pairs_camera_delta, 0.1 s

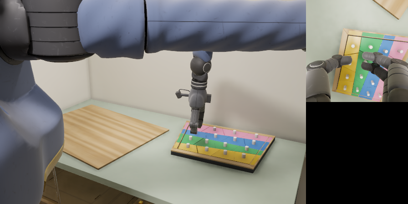R 168 107 1203, -2 92 39, 25 -38 89, 24, tips 0 -24 159, 15 22 160, -15 22 160. Base. Camera 600, 0 -94 -33

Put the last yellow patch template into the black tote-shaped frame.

position x=+16 y=-31 z=-5 rotation rx=-0.3 ry=+0.0 rz=-0.1 grip=-1 thumb thumb_x=+0 thumb_y=+0 thumb_z=+0 index index_x=+0 index_y=+0 index_z=+0 middle middle_x=+0 middle_y=+0 middle_z=+0
